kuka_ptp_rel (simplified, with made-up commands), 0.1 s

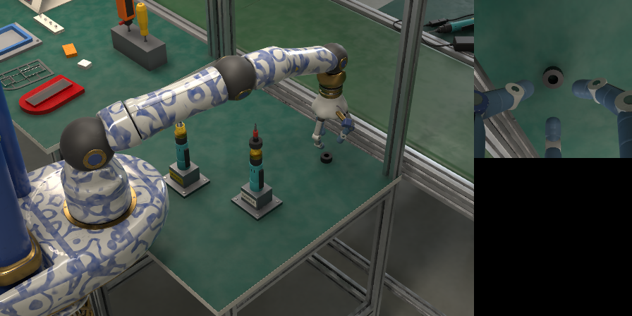R joints 14 76 30 41 -31 68 -128, 703 -45 829, 1 0 -100, -70 71 -1, 46, tips 0 -31 146, 27 15 146, -27 16 146. Torso joints 563. Base. Camera -393 -1131 2097, 45 61 -66, 79 -61 -3

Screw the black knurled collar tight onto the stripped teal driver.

PTP_REL {A1 -0.13, A2 0.61, A3 -0.11, A4 -0.25, A5 -0.07, A6 -0.38, A7 0.01}
GRIP(45.8)
